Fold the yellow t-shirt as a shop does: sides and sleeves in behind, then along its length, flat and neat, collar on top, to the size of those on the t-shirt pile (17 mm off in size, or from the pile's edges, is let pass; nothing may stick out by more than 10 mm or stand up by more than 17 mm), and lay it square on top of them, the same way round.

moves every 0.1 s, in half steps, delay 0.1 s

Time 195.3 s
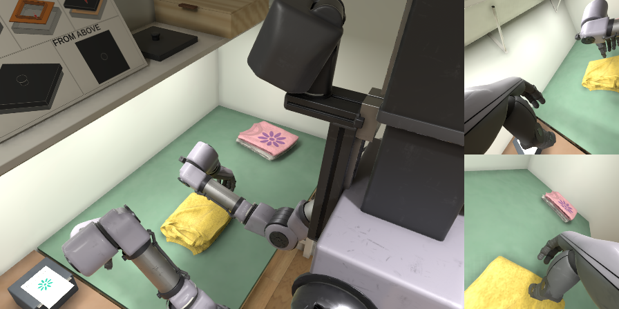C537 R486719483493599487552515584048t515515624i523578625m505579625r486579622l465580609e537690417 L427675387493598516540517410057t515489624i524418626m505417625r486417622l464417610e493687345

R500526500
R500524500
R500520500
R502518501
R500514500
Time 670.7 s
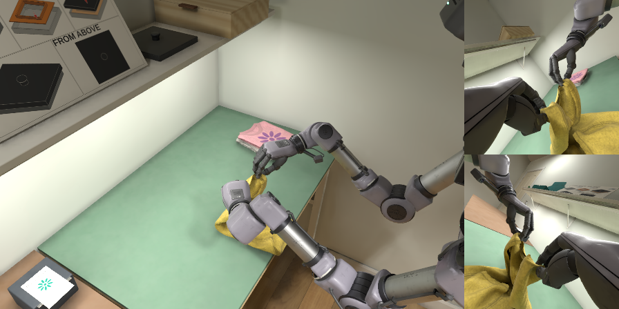C537 R527693475448584482421445473000t515546621i521558626m505556625r489551622l471552609e628695446 L509693446494584554510554416000t515455621i521442625m505445624r489449622l471447609e580695369

B464499499
B478500499
B491500500
L495496503
hold
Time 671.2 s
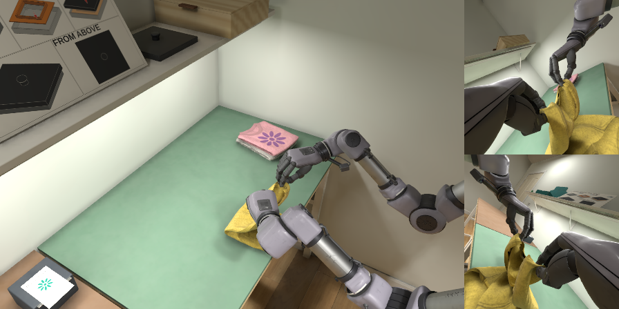C537 R542693467448584483421445473000t515546621i521558626m505556625r489551622l471552609e643695437 L524693438494584554510554417000t515455621i521442625m505445624r489449622l471447609e594695360

hold
hold
hold
hold
hold
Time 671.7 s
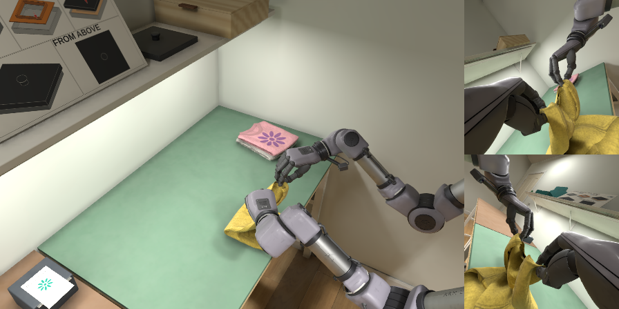C537 R541692467448584482421445473000t515546621i521558626m505556625r489551622l471552609e642695438 L523692439494584554510555417000t515455621i521442625m505445624r489449622l471447609e594695361

hold
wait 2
R501502498499500502500 L501502498502500501500
R502504499 L502504499504498501500
R505506497498502506500 L506506495506498500500
R507508496497504510500 L510508495508496500500
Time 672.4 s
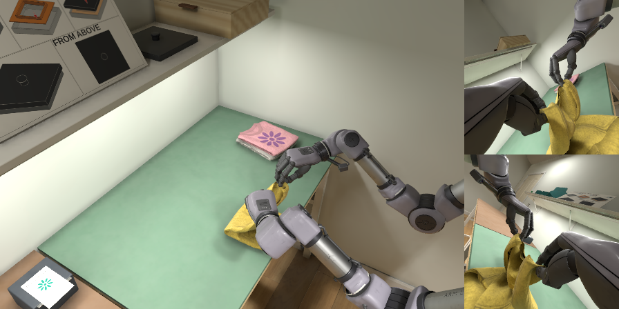C537 R541693467448583482421445473000t515546621i521558626m505556625r489551622l471552609e643696437 L523693439493583555510556417000t515455621i521442625m505445624r489449622l471447609e594695360

R511514493497504512500 L511514491512494502500
R513516491496506513500 L513518491514492502500
R515518490495508517500 L514518489516492503500
R515520490495508517500 L515520490518492503500
R514522489495508517500 L516522488520490504500
